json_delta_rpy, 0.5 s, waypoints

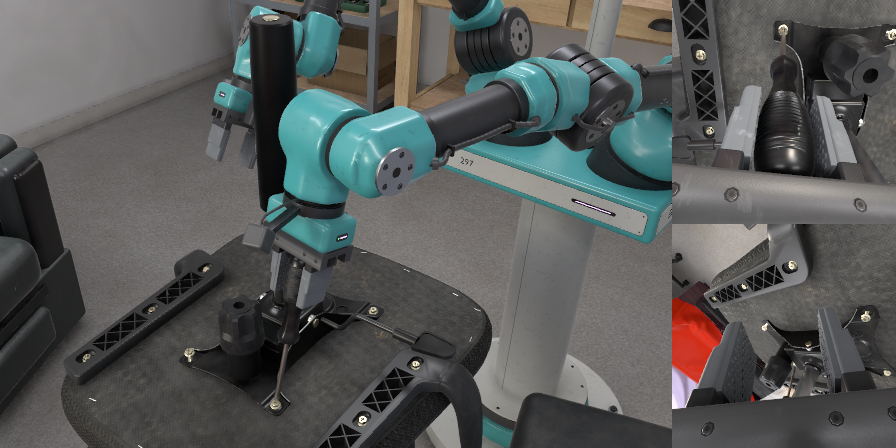R 713 -260 973, 48 -1 -88, -86 21 -47, 49. L 876 53 964, 23 -4 -97, -1 -100 4, 34. Camera 1319 519 1450, -63 -57 -53, -67 74 0

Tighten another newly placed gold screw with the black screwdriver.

{"right": {"position": {"x": 0.0, "y": 0.0, "z": -0.1}}, "left": {"position": {"x": 1.7, "y": -1.6, "z": 0.3}, "rotation": {"roll": -10.5, "pitch": 8.7, "yaw": 59.4}, "grip": 0.01}}
